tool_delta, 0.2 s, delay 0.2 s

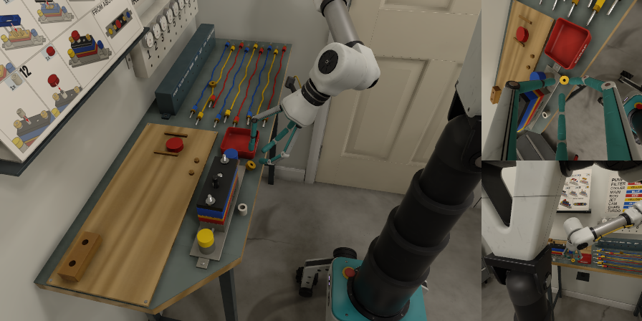R 31 607 615, -54 84 3, 82 53 -21, 33, tips 0 -22 199, 20 12 199, -20 12 199. Base. Camera 663, -2 72 69, 100 3 0

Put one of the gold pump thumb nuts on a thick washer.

R501505526500500500503t500497501i501501501m499501501 B500500500
